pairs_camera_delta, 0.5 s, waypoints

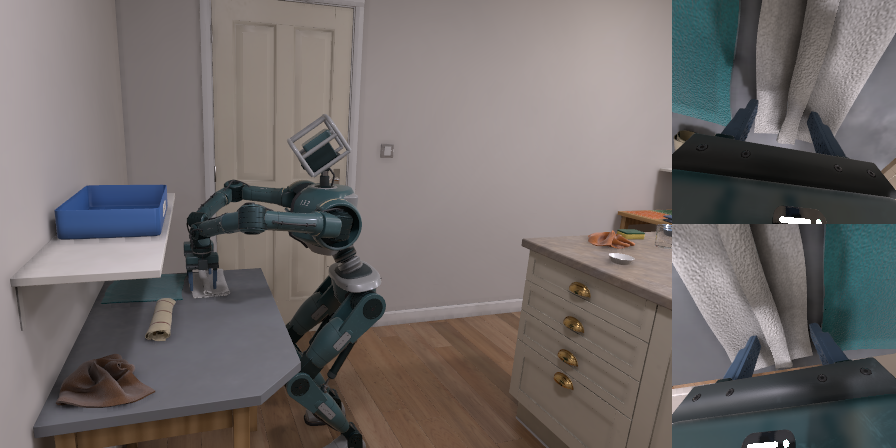R -540 188 1815, -4 97 22, -94 4 -33, 70. L -483 226 1673, -4 97 24, 95 -4 32, 70. Base. Camera 1426, 4 -97 -24

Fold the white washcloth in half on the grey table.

R: position x=+0 y=+10 z=+3 rotation rx=+0.1 ry=+0.0 rz=+0.1 | L: position x=+0 y=+9 z=+2 | base forward=+0 left=+0 turn_left=+0.0
